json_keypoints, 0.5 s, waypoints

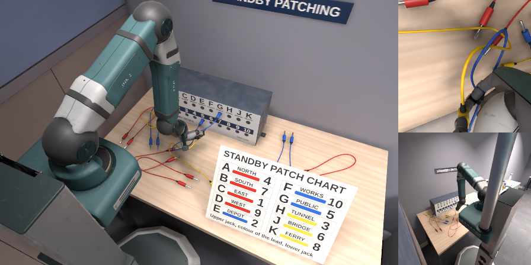R 486 -116 113, 66 -62 -43, 10 64 -77, 3, tips 18 34 106, 18 58 109, 7 45 62. Base. Camera -154 -431 963, 58 30 -76, 41 -91 -5
{"arm": {"points": [406.5, -42.0, 163.8, 484.7, -123.6, 121.7, 487.0, -108.7, 103.8], "thumb": [17.7, 33.5, 106.4], "index": [18.4, 58.5, 109.1], "middle": [6.6, 45.4, 62.4]}, "base": [0.0, 0.0, 0.000]}

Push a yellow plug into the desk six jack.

{"arm": {"points": [472.8, -40.6, 144.5, 555.3, -116.8, 101.1, 556.2, -104.3, 85.5], "thumb": [20.3, 55.1, 93.5], "index": [22.8, 37.0, 93.6], "middle": [6.6, 45.5, 62.6]}, "base": [0.1, 0.0, 0.000]}
